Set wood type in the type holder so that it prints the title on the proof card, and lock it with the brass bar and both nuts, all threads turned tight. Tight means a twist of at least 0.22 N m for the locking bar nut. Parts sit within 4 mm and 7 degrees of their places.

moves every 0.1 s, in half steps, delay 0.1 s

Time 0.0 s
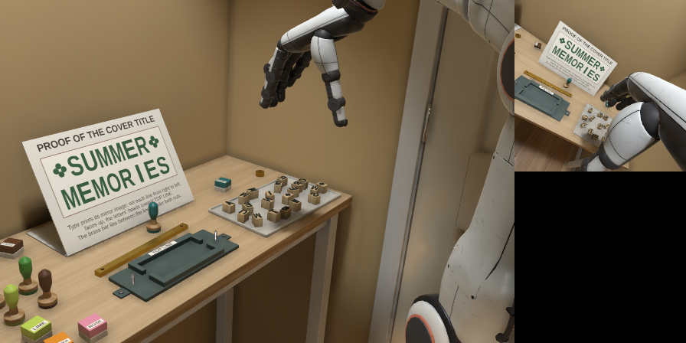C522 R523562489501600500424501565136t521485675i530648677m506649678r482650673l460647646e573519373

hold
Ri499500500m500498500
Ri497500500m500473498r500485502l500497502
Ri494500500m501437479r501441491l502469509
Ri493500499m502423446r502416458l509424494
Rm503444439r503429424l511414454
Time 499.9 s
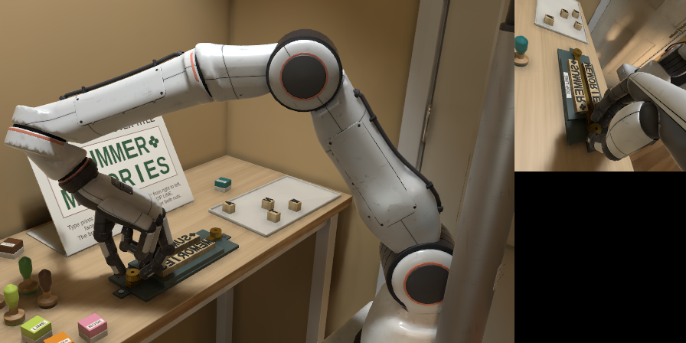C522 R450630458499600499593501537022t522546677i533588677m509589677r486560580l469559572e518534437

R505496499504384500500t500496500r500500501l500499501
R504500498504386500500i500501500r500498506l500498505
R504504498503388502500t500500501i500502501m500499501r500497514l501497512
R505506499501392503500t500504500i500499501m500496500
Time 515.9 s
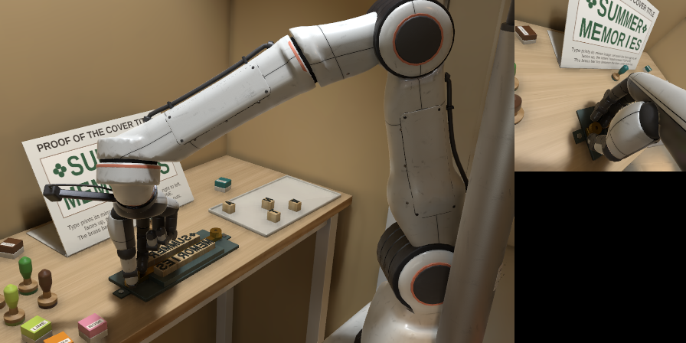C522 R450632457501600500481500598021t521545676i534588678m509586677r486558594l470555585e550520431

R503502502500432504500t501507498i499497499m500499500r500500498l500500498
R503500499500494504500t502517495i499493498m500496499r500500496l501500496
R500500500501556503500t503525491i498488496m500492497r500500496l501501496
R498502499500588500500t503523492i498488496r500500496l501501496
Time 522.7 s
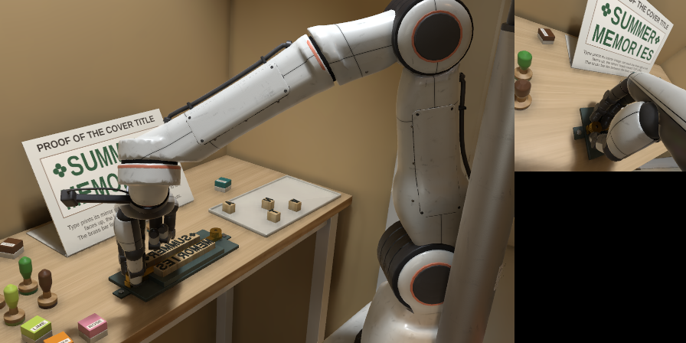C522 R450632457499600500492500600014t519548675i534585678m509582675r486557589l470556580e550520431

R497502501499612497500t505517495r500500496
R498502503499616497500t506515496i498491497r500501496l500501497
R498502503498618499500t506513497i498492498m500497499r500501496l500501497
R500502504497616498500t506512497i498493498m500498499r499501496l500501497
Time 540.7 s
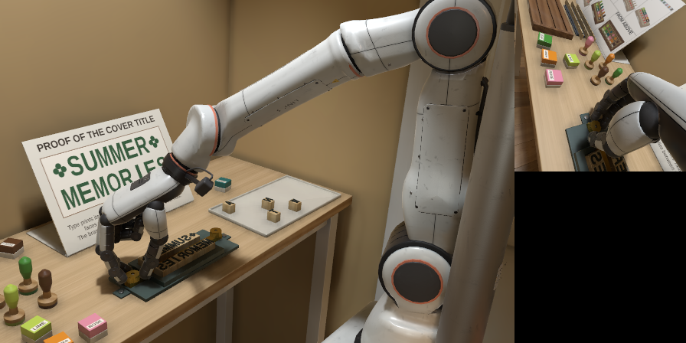C522 R451633458500600500401500484015t522549677i534588679m509582678r486557593l470556584e566518434

R503500499500500500500t502525490i497484495m499489495r500500496l501501496
R502498501500504500500t502528489i497483494m500488495r500500496l501501496
Ri497482494r500500496
R503498499500504500500t502528489r500501496l500501497
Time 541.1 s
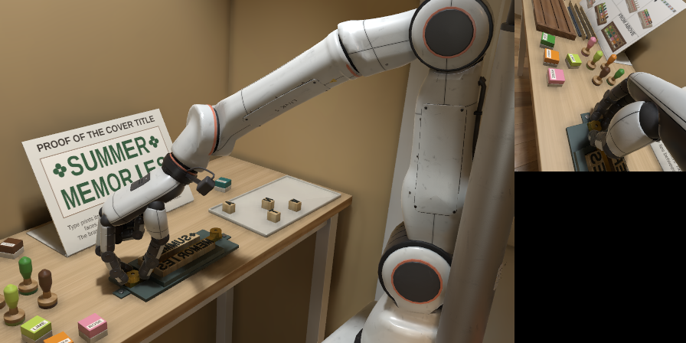C522 R451633458500600500401500483013t523550676i534587678m509581677r486557587l470557579e566518434

R503498499500512500500r500501496l500501497
R503498499500522500500
R503498499500528500500t502528489r500501496l500501497
R503500499500528500500
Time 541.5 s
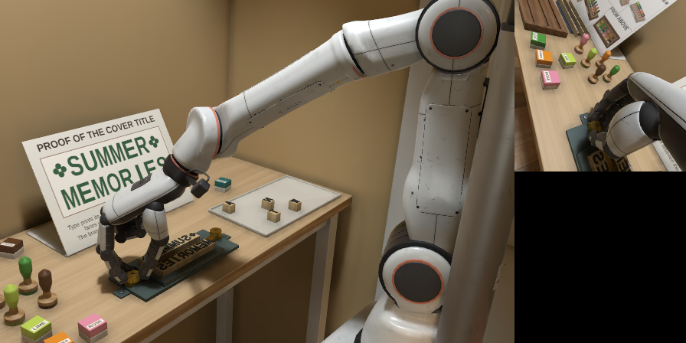C522 R451633458500600500400500498012t521550676i534587678m509581677r486558583l470558575e568518433

R503500499500528500500t503527490m499489495r499501497l500501497
R503498499500526500500
R503500499500526500500t505527490i497484494r499502498
R503500499501526498500
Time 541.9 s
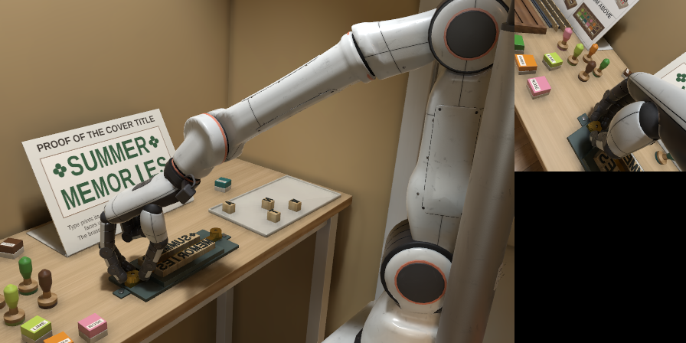C522 R451633458500600499402500519012t519551676i534586678m508582677r486559580l469559573e571518432

R503498499501526498500
R501500498500528500500
R501500498500530500500
R502500501501530498500
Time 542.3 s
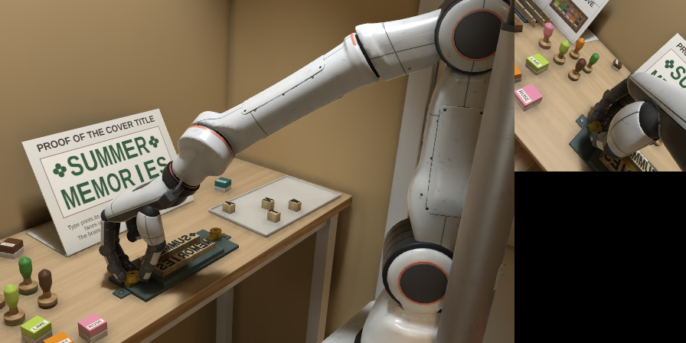C522 R451633458500600499408500539012t518551675i535586678m508582677r486560580l469559572e572518432

R502500501501530498500t509527490r500501499
R500500500501532498500
R500500500500532500500
R500500500500532500500
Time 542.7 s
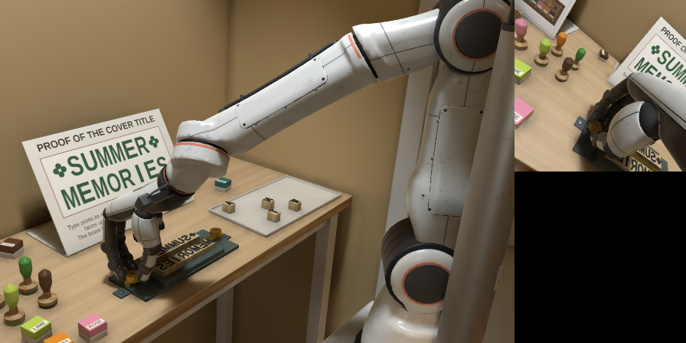C522 R451633458499600500419500559012t518551676i535585678m509582677r486560579l469559572e570518432

R500500500501536498500
R500500500501536498500t508519493i497489496m500491496
R500500500498522499500t503506499i499497500m499496499
R502498501t502500500i500502500m499499499
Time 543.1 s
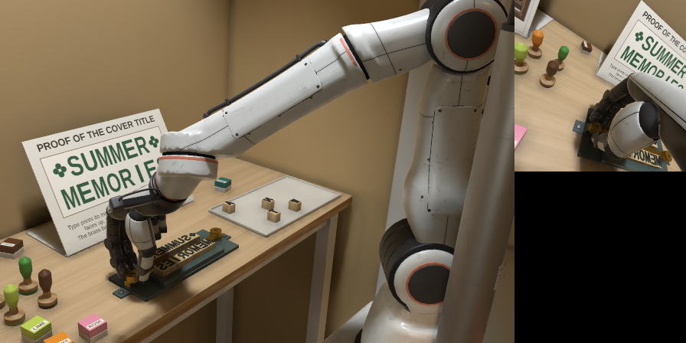C522 R450633458499600501434499575014t514549675i534584677m509584678r486561579l469559572e567518433

R503496499t503499500i501503500m499500499
R503494499t503499500i501503500m500501499
R502492501t502499500i500503500m500501499
R502494501500502500500t502494500i500506500m500506500r500499502l500499502
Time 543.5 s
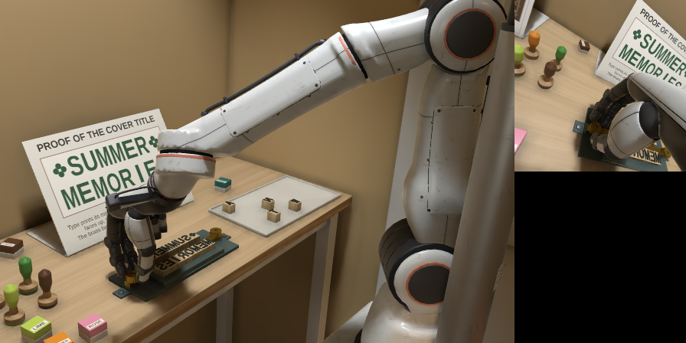C522 R451632457499600500435500576018t516547676i535588678m509586678r486561579l469559572e567518433

R502496501t504490500i499507500m500509500r500499505l500498505
Ri499505500r500496507l500498504
Rt503496500m500504500r500498509l501498507
Rt501500501r500499506l501500505
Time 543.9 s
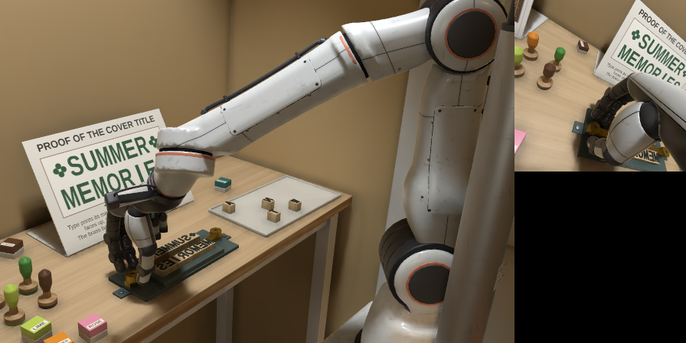C522 R451631458499600500435500576035t520538676i534594678m509594677r486557585l469557577e567518433

R502500501500494500500t501502501i500498501m500498501r500500507l501499507
R502504501500470500500t501503500i499500500m500499500r500500504l501499504
R502508501500448500500t501502500r500500503l501499503
R503504502500452500500t500501500i500499500m500499500
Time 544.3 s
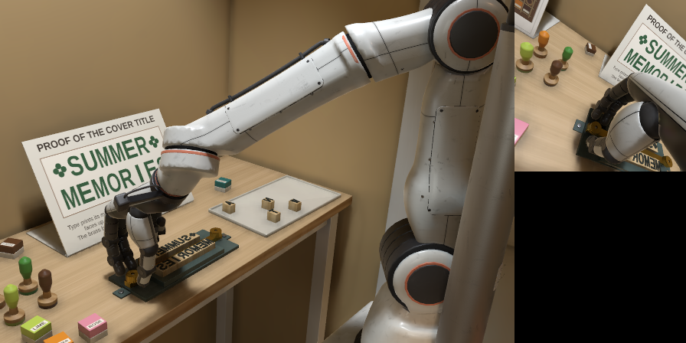C522 R451633457501600500421501561032t521540676i533594678m509593678r486557593l470555584e570518433

R502498504499464502500
R502496501499470502500
R502498501499474502500
R502498504499476502500
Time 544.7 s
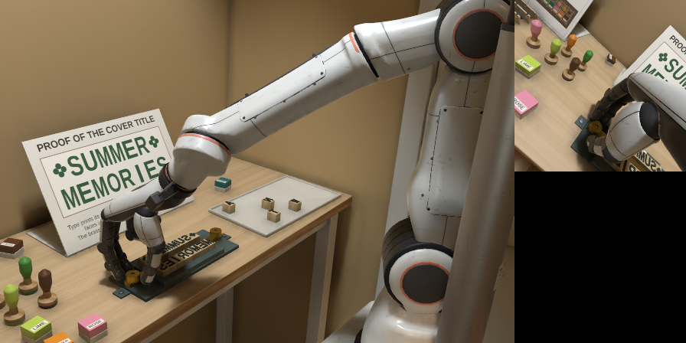C522 R451633457501600500408501540031t521540677i534593678m509592678r486557594l470555585e572518432

R502498504499474502500
R501498503499474502500
R501498503500472500500t500505500i500495500m500495500
R502498501500472500500t500510500i500489500m500489500
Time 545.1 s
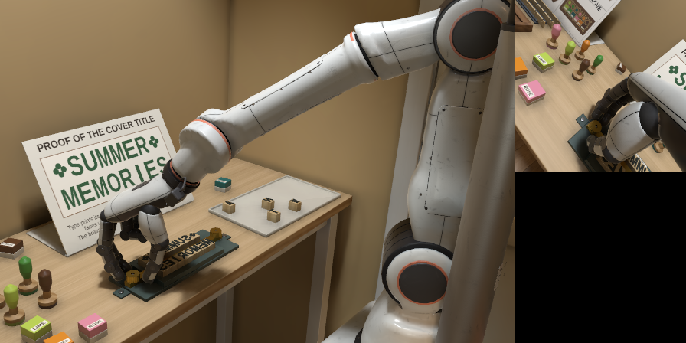C522 R451633458501600500402500520029t521541677i534592678m509591678r486557594l470555585e571518432

R502500501499472502500t500512500i500488500m500488500
R502500501499472502500t500504499i499497499m500498499r500500499l500500499
R503502502500472500500t501513495i498494497m500498497r500500496l500501497
R503502502500478500500t502523490i497489494m500494494l501500496
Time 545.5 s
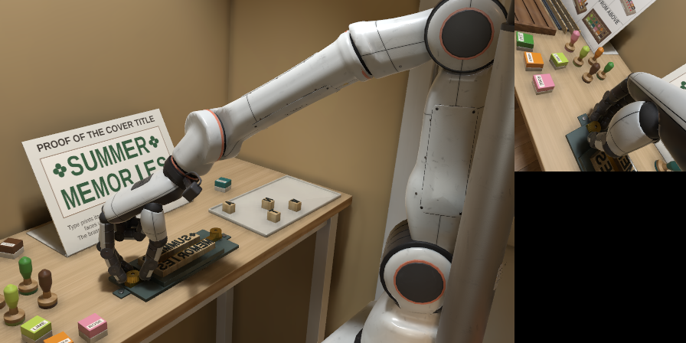C522 R451633458500600501400500499016t522549676i534588679m509584677r486557592l470556583e569518433

Rt502524490i497486494m500492495r500500496l501501496
R502498501497500501500t503524490i497484494m499492496r500500496l501501496
Rt503525491i497482495m499491497r500500496
R500496500500504500500r500501496l500501497
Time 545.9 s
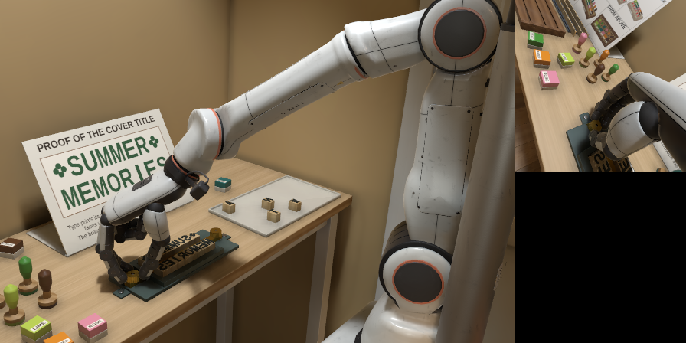C522 R451633458500600500400500495013t522551675i534588678m508582675r486557587l470557578e568518433

Rt503526491i497482494r500501496l500501497
R503498499500508500500r500501496l500501497
R503498499500518500500t503525491i497484494m500494497r500501496l500501497
R503498499501524498500t502519493i498486495m500496498r499501497l500501497
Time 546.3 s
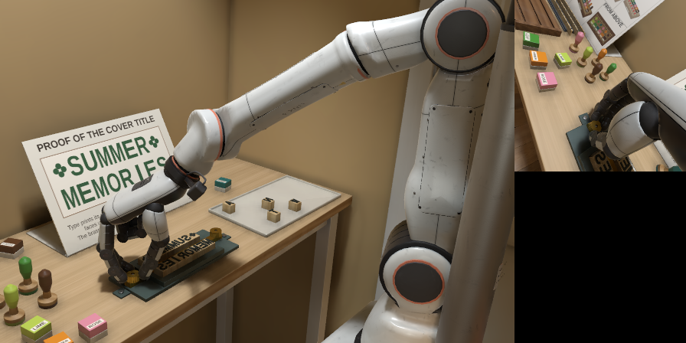C522 R451633458500600500400500504013t520550675i534587678m508581676r486558582l469558575e569518432

R503498499501526498500t503522492i498485495m500495498r499501498
R503498499500526500500t505525491i497483494m500493497r499502498
R501498498500526500500t506526490m500492496
R501498498500526500500t507527490i496481494m500490496r500502499
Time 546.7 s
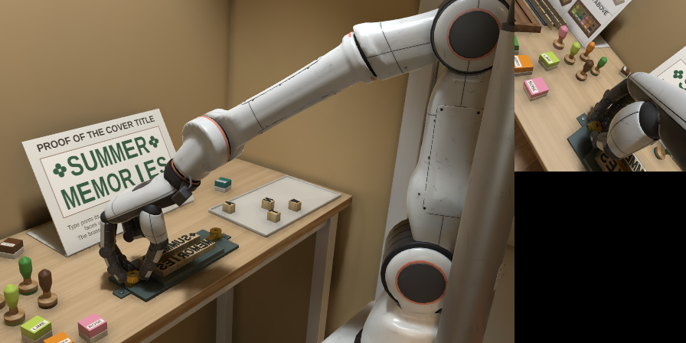C522 R451633458500600500403500524012t517551675i534587678m508582676r486560580l469559573e571518432

R500498500500526500500
R500498500501528498500t510527490
R501500498501532498500
R501500498501534498500
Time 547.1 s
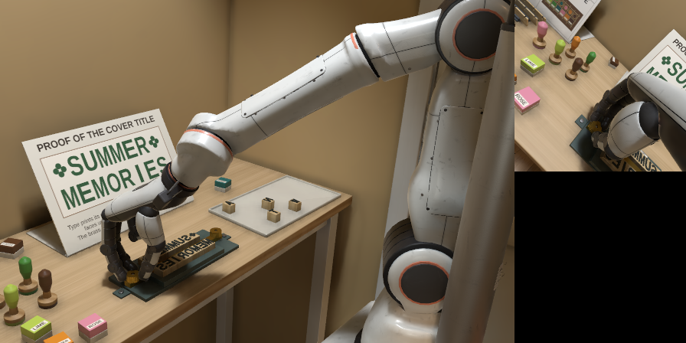C522 R451633458500600499410500544011t515551675i535585678m508582676r486561580l469559572e572518432

R500500500501534498500t512528490
R500500500501536498500
R502500501501536498500t514528490
R502500501501536498500
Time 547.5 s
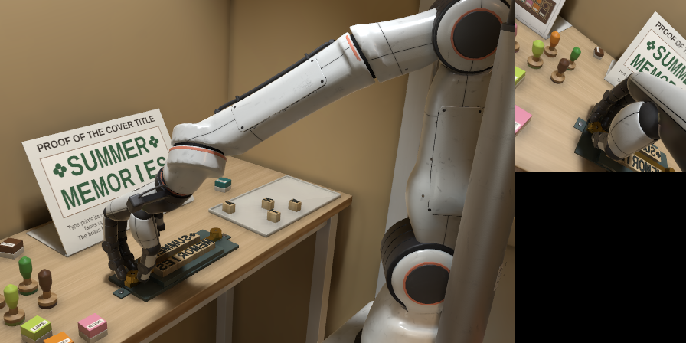C522 R451633457500600500423500563011t514551675i535584678m508582677r486561580l469559572e570518432

R502500501500532500500t510517495i497490497m500493497
R503498499500518500500t502503499i500498499m499498499
R503498499t501500500i501501500m499499499
R503496499t501499500i501502500m499500499
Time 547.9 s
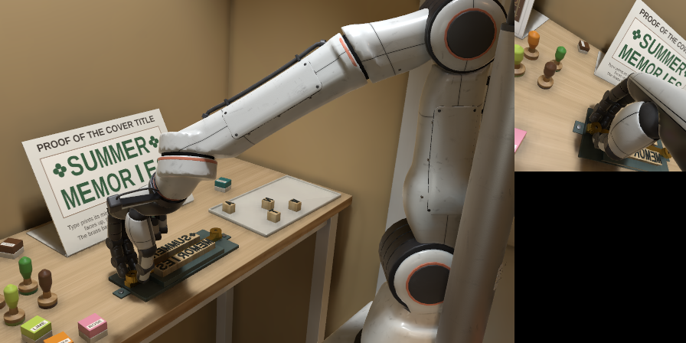C522 R451632458499600500435499576014t513549675i535585678m509585678r486561580l469559572e567518433

R503494499t502498500i500502500m500501499
R502492501t501498500i500503500m500501499
R502494501t503492501i499507500m500507500r500499502l500499502
Rt505491501i499508500m500508501r500499505l500499505
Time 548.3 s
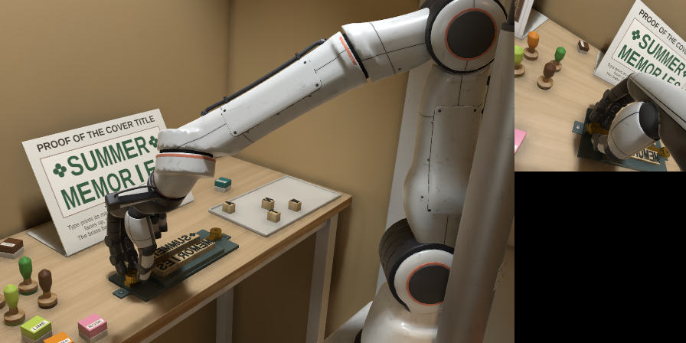C522 R451631458499600500435499576021t515546675i535589678m508587677r486560580l469559573e567518433

Rt505492501i499505500m500507501r500495507l500498504
Rt504496501r500498509l501498507
Rr500500506l501499505
R502500501500490500500t502503500i500499500m500499500r500501507l501499507
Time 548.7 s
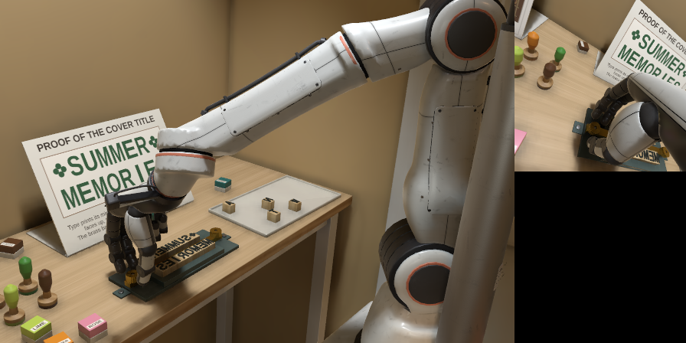C522 R451631457499600500435500576035t520538677i534594678m508594678r486557590l469556580e567518433

R502502501500468500500t502507499i499497499m500497499r500500502l501500502
R503506502500450500500t501502500i500499500m501500500r500499503l501499503
R503504502500452500500i500499500m501500500
R501500503499464502500
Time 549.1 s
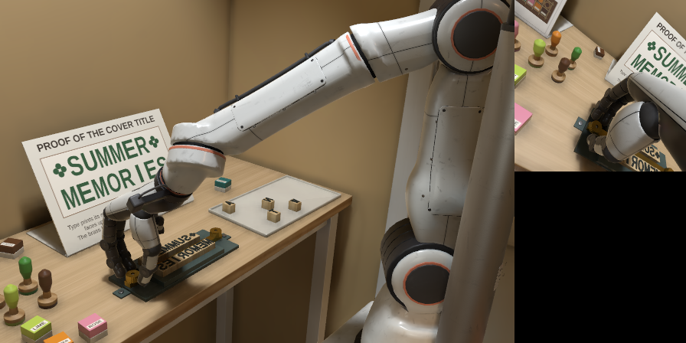C522 R451633457501600500415501553030t521542676i534593678m509593678r486557594l470555584e571518432

R501498503499470502500
R502496504499472502500t500499500
R502496504499474502500
R502498501499474502500
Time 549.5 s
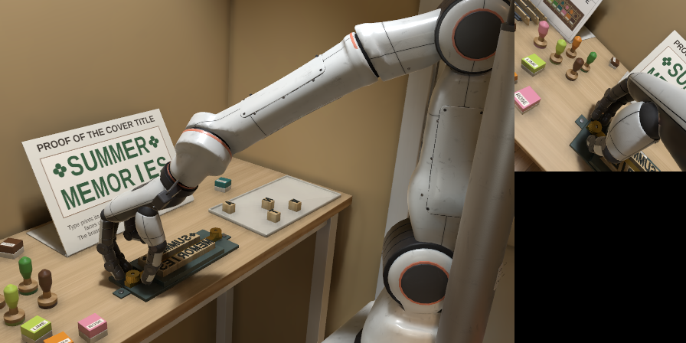C522 R451633458500600500406500534031t521540677i534592678m509593678r486557594l470555585e572518432

R502498501500474500500
R501498503500474500500
R501498503499472502500t500503500i500498500m500498500
R502500501499472502500t500508500i500492500m500492500
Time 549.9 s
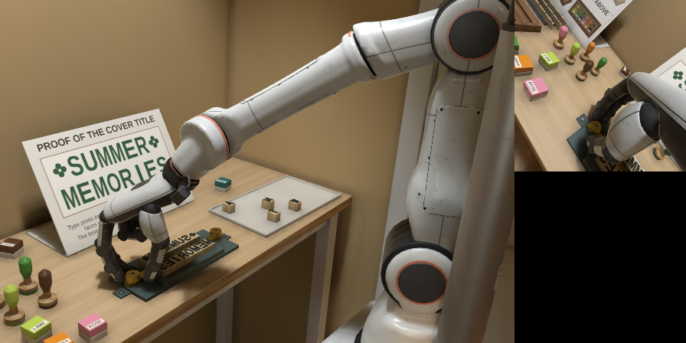C522 R451633458501600501401500516031t521540677i534592678m509593678r486557594l470555585e571518432

R502500501499470502500t500512500i500488500m500488500
R502500501500468500500t500504500i500495500m500496500
R503500502500468500500t501504498i499498498m499501499r500500498l500501498
R503502502498470499500t502516493i497493496m499497496r500500496l500500496
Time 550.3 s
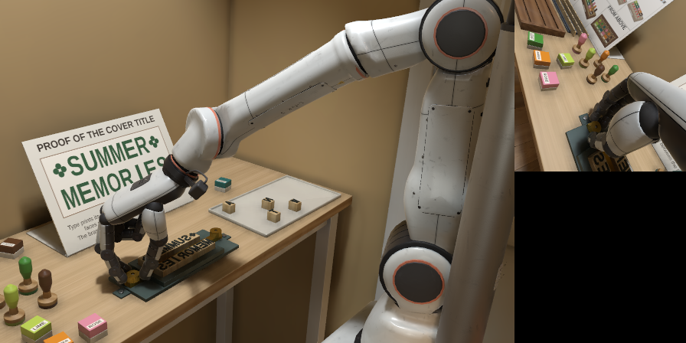C522 R451633458500600501400500492018t521547677i535587679m509585678r486557594l470555585e568518433

Rt503526490i497487495m499490495r500500496l501500496
Rt502525490i497485495m499490495r500500496l501501496
R502498501499502502500t502526491i498484495m500490497r500500496l501501496
Ri498483495r500500496
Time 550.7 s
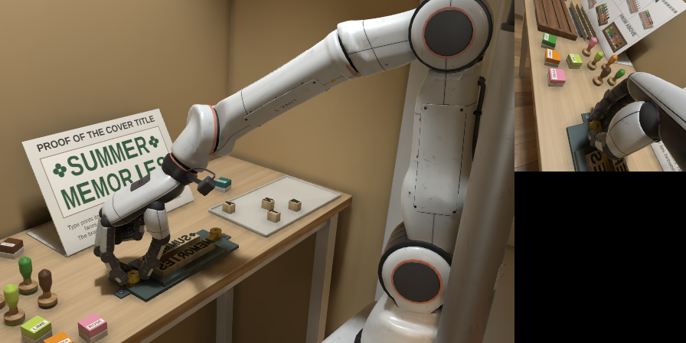C522 R451633458500600500402500482014t522551675i533588678m508583675r486557589l470556580e565518434

R502498501500502500500m500492497r500501496l500501497
R500498500501506498500t501526490r500501496l500501497
R500498500500516500500
R503498499500526500500r499501496l500501497
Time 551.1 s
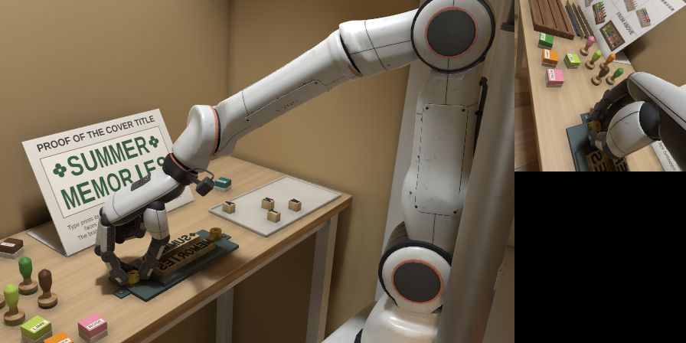C522 R451633458500600500401500487013t522551675i535587678m508582676r486558584l470557576e566518434

R502498501500530500500
R500498500500528500500
R502498501500526500500t505525490r500502498l500501499
R502500501501526498500
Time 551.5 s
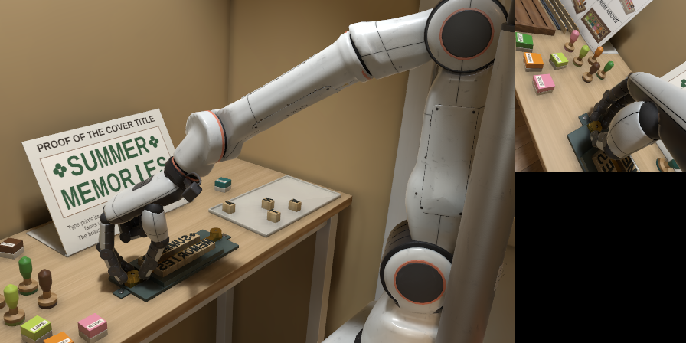C522 R451633458500600499401500511012t518551675i535586678m508583676r486559581l469559573e570518432

R502500501503526499500t506523492i496486495m500492497l500501499
R502498501502526501500t506516495i496489496m500495498r499502499
R502498501500528500500t508521493i496487495m500493497
R502500501498530499500t509524491i496485494m500490495
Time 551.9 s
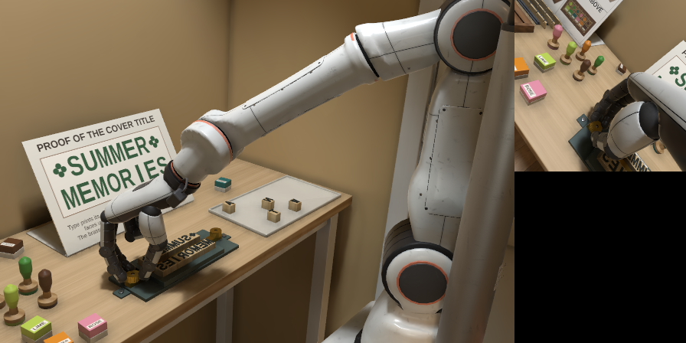C522 R451633458500600500405500530013t517551675i534587678m508584676r485561579l469560572e572518432

R500500500500530500500t510526490i497484494
R500500500501532498500m500492496
R501498498501532498500m500493497
R501498498501530498500
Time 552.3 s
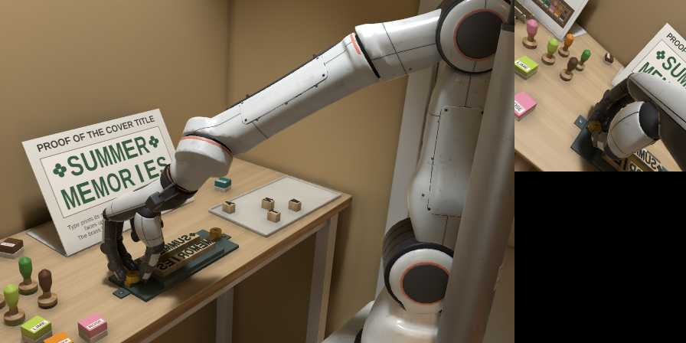C522 R451633458500600500413500549011t516552675i534586678m509582675r485561579l469560572e572518432

R500500500500530500500t513525490i496484494
R498500499500534500500
R500500500499540497500
R499498497499532497500t508513496i499491497m500497499
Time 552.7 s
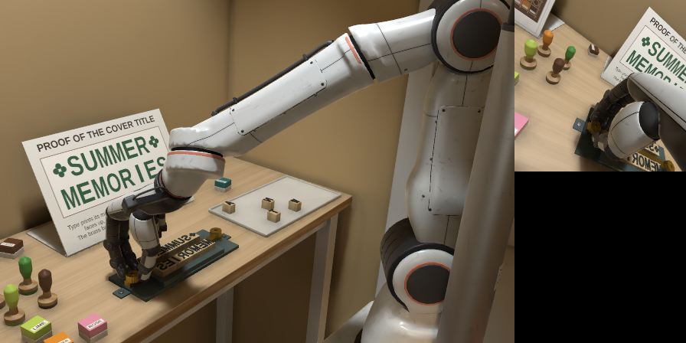C522 R451633458500600500430500571010t515552674i533587678m509579674r485561579l469560572e568518433

R498496496500516500500t500499500i501499500m500502501
Rt500498500i501500500m500504501
R498494496t500498500i500501500m500504501
R499492497t501499500i500502499m500504500
